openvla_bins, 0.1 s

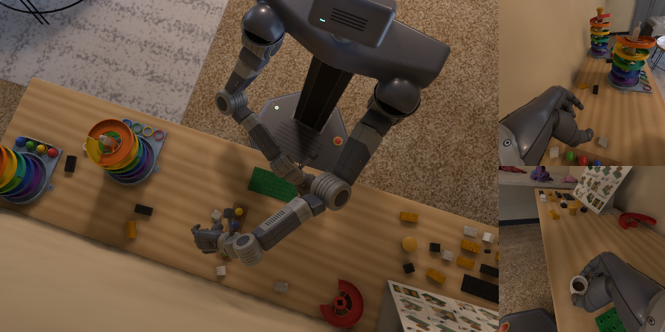R 264 71 1528, 40 -7 92, 51 84 -16, 21, tips 15 20 124, 15 70 126, 7 43 74, -10 40 66, -21 39 60. L -134 186 1263, -8 -25 96, 97 -24 2, 27, tips 15 -17 125, 15 -76 126, 6 -43 74, -10 -40 66, -22 -39 60. Base. Camera 2250, 0 -21 -98

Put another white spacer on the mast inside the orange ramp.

128 128 128 128 128 128 14 128 132 127 128 125 127 128 128 127 128 128 128 128 128 128 128 128 128 128 128 128 72 128 128 128 128 128 128 128 128 128 128 128 128 128 128 128 128 128 128
